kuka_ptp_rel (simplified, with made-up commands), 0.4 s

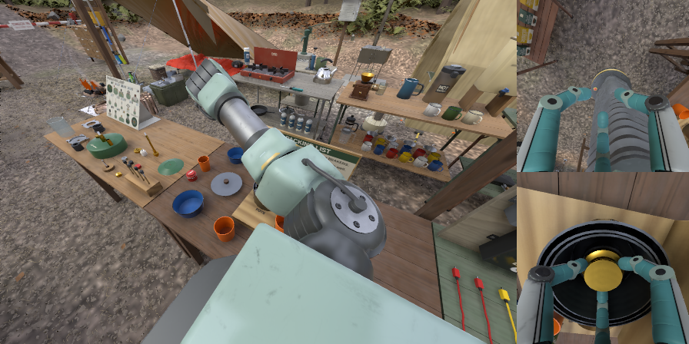R joints 106 22 134 117 88 45 141, 265 -508 74, 0 0 -100, -34 -94 0, 52, tips 0 -34 145, 31 16 145, -30 17 146. L joints 120 67 -93 123 -114 131 -19, 353 330 383, 0 0 -100, 86 -50 0, 40, tips 0 28 147, 24 -14 147, -24 -14 147. Torso joints 416. Base. Head -59 45. Camera 67 -69 674, 36 -61 -71, -86 -51 0

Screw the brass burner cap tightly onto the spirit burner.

R: PTP_REL {A1 0.82, A2 -0.16, A3 -0.69, A4 0.46, A5 -0.59, A6 0.05, A7 -5.75}
R: GRIP(55.6)
R: SET_thumb({thumb_x 0.0, thumb_y -2.4, thumb_z -0.2})
R: SET_index({index_x 1.2, index_y 0.4, index_z 0.2})
R: SET_middle({middle_x -1.3, middle_y 0.9, middle_z 0.2})
L: PTP_REL {A1 0.00, A2 0.04, A3 0.03, A4 0.09, A5 0.02, A6 -0.01, A7 0.06}
L: GRIP(40.4)
